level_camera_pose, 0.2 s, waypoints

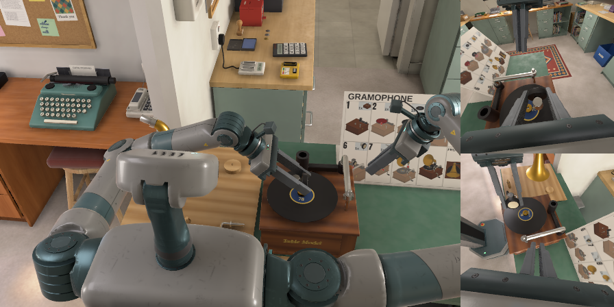R 327 827 850, -42 87 24, 52 1 86, 10. L 150 860 837, 75 66 -10, -13 0 -99, 46. Base. Camera 1940, -4 66 75, 100 6 0
R582707463458587524552501586010 L538715459575566490487500401046 B500500500

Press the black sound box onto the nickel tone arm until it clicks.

R584705458457589514531500595000 L556713458576565491487500401036
